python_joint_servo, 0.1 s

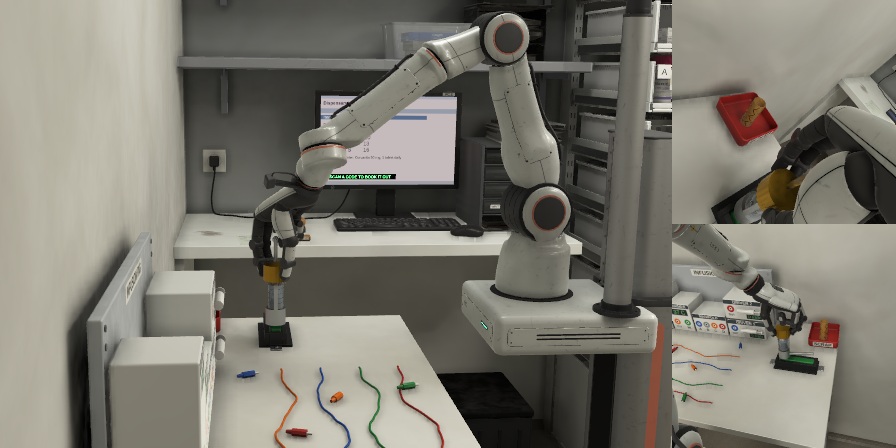R joints -8 10 117 -62 55 83, 596 -33 1039, 0 1 -100, 53 -85 -1, 40, tips 21 36 176, 34 97 178, 8 97 177, -14 57 87, -30 57 78. Torso joints 586. Camera 628 1717 1460, -9 -98 -18, -100 9 1
arm.servo_j([-0.146, 0.176, 2.041, -1.087, 0.967, 1.454])
arm.gripper.move(0.040)
arm.move_thumb(0.021, 0.036, 0.176)
arm.move_index(0.034, 0.097, 0.178)
arm.move_middle(0.008, 0.097, 0.177)
arm.move_ring(-0.014, 0.057, 0.087)
arm.move_little(-0.030, 0.057, 0.078)
torso.move(0.586)

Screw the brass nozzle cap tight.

arm.servo_j([-0.188, 0.322, 1.845, -1.100, 1.355, 1.618])
arm.gripper.move(0.026)
arm.move_thumb(0.024, 0.064, 0.168)
arm.move_index(0.032, 0.081, 0.174)
arm.move_middle(0.008, 0.084, 0.173)
arm.move_ring(-0.014, 0.058, 0.083)
arm.move_little(-0.030, 0.058, 0.075)
